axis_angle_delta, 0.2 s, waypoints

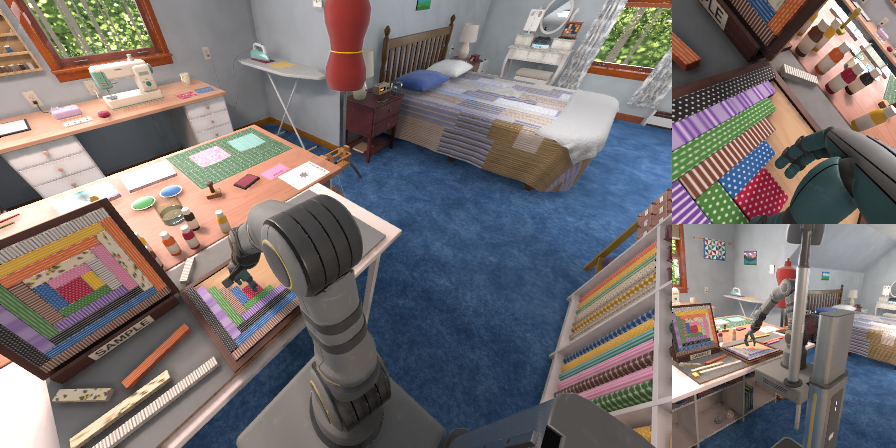R 440 -15 64, -23 -2 -97, 97 12 -23, 48, tips 13 9 104, 20 69 105, 5 70 105. Base. Camera -4 99 670, 49 -52 -70, -73 -69 0

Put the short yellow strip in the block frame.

position: -0.7 3.8 0.5; rotation: 0.03 -0.17 0.98 8.8; gripper: 4.2; thumb: 0.0 0.5 0.0; index: 0.0 -0.2 0.0; middle: 0.0 -0.3 0.0
base: 0.0 0.0 0.0
